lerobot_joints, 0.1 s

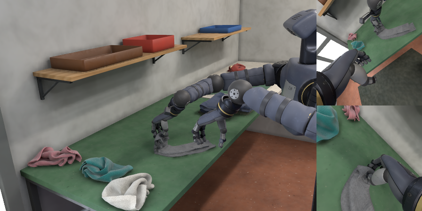R joints 81 9 -83 71 42 -90 86, 660 -20 67, 0 0 -100, 90 -43 0, 1, tips 18 45 121, 23 63 126, 5 61 126, -13 54 122, -28 56 109. L joints 100 80 -84 121 96 -66 7, 459 289 193, 0 0 -100, -82 58 0, 52, tips 15 -13 124, 21 -80 125, 4 -80 125, -13 -81 122, -27 -83 109. Torso joints 605. Base. Camera 548 1229 647, 9 -94 -32, -100 -7 -5
{"right_j1.pos": 80.8, "right_j2.pos": 8.5, "right_j3.pos": -82.6, "right_j4.pos": 71.3, "right_j5.pos": 42.4, "right_j6.pos": -90.2, "right_j7.pos": 86.3, "right_grip.pos": 2, "right_thumb_x.pos": 18.1, "right_thumb_y.pos": 45.2, "right_thumb_z.pos": 120.6, "right_index_x.pos": 22.9, "right_index_y.pos": 62.8, "right_index_z.pos": 126.2, "right_middle_x.pos": 4.9, "right_middle_y.pos": 60.6, "right_middle_z.pos": 125.9, "right_ring_x.pos": -12.8, "right_ring_y.pos": 53.9, "right_ring_z.pos": 122.0, "right_little_x.pos": -27.8, "right_little_y.pos": 55.8, "right_little_z.pos": 108.7, "left_j1.pos": 100.3, "left_j2.pos": 80.4, "left_j3.pos": -84.3, "left_j4.pos": 120.7, "left_j5.pos": 95.6, "left_j6.pos": -65.7, "left_j7.pos": 6.7, "left_grip.pos": 54, "left_thumb_x.pos": 14.7, "left_thumb_y.pos": -13.3, "left_thumb_z.pos": 124.0, "left_index_x.pos": 21.4, "left_index_y.pos": -79.9, "left_index_z.pos": 125.0, "left_middle_x.pos": 3.8, "left_middle_y.pos": -80.0, "left_middle_z.pos": 125.0, "left_ring_x.pos": -12.6, "left_ring_y.pos": -81.0, "left_ring_z.pos": 121.6, "left_little_x.pos": -27.1, "left_little_y.pos": -83.1, "left_little_z.pos": 109.2, "t1.pos": 605.0, "forward.pos": 0.0, "left.pos": 0.0, "turn_left.pos": 0.0}

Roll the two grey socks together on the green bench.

{"right_j1.pos": 81.0, "right_j2.pos": 8.5, "right_j3.pos": -84.6, "right_j4.pos": 71.7, "right_j5.pos": 39.5, "right_j6.pos": -89.6, "right_j7.pos": 88.1, "right_grip.pos": 0, "right_thumb_x.pos": 20.9, "right_thumb_y.pos": 77.1, "right_thumb_z.pos": 100.6, "right_index_x.pos": 19.4, "right_index_y.pos": 35.1, "right_index_z.pos": 114.0, "right_middle_x.pos": 4.9, "right_middle_y.pos": 46.1, "right_middle_z.pos": 119.2, "right_ring_x.pos": -12.8, "right_ring_y.pos": 53.6, "right_ring_z.pos": 121.9, "right_little_x.pos": -27.8, "right_little_y.pos": 54.8, "right_little_z.pos": 108.7, "left_j1.pos": 100.2, "left_j2.pos": 80.4, "left_j3.pos": -84.4, "left_j4.pos": 120.7, "left_j5.pos": 95.6, "left_j6.pos": -65.6, "left_j7.pos": 6.7, "left_grip.pos": 54, "left_thumb_x.pos": 14.8, "left_thumb_y.pos": -13.5, "left_thumb_z.pos": 124.0, "left_index_x.pos": 21.3, "left_index_y.pos": -79.6, "left_index_z.pos": 125.0, "left_middle_x.pos": 3.9, "left_middle_y.pos": -79.2, "left_middle_z.pos": 125.0, "left_ring_x.pos": -12.6, "left_ring_y.pos": -81.1, "left_ring_z.pos": 121.6, "left_little_x.pos": -27.0, "left_little_y.pos": -83.1, "left_little_z.pos": 109.2, "t1.pos": 605.7, "forward.pos": 0.1, "left.pos": 0.0, "turn_left.pos": 0.0}
